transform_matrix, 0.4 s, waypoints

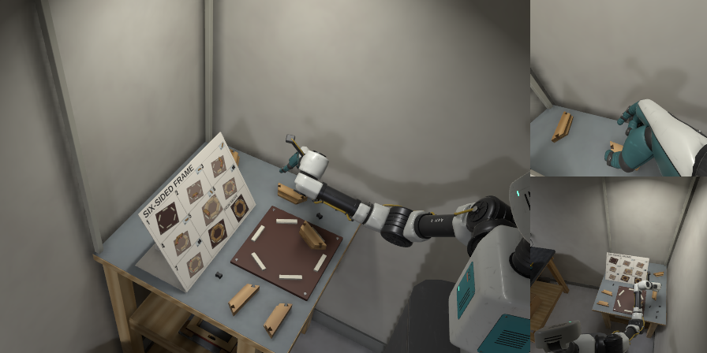R 548 -571 159, 57 -16 -80, -30 -96 -2, 32, tips 15 14 124, 15 80 126, 6 43 74, -10 40 66, -21 39 60. Base. Camera 420 749 1390, 11 -71 -70, -97 -22 7
matrix: 0.764 -0.295 0.573 0.548 -0.246 -0.955 -0.164 -0.571 0.596 -0.016 -0.803 0.159; gripper: 0.032; thumb: 0.015 0.014 0.124; index: 0.015 0.080 0.126; middle: 0.006 0.043 0.074; ring: -0.010 0.040 0.066; little: -0.021 0.039 0.060
base: 0.000 0.000 0.000

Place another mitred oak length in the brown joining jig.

matrix: 0.834 -0.328 0.444 0.519 -0.290 -0.945 -0.154 -0.579 0.470 0.000 -0.883 0.054; gripper: 0.033; little: -0.021 0.039 0.059
